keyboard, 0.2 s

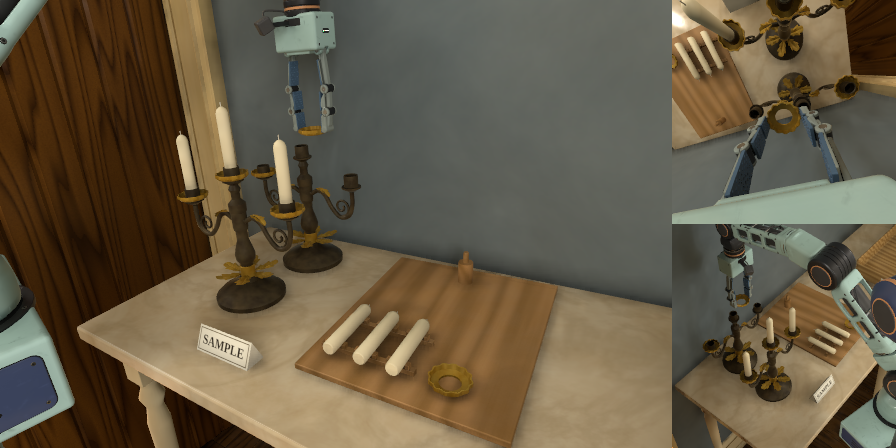R -54 121 856, 0 100 0, -81 0 59, 55. Camera 428, -3 37 93, 100 8 0

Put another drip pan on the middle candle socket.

> a21 f7 w18 q4 x10
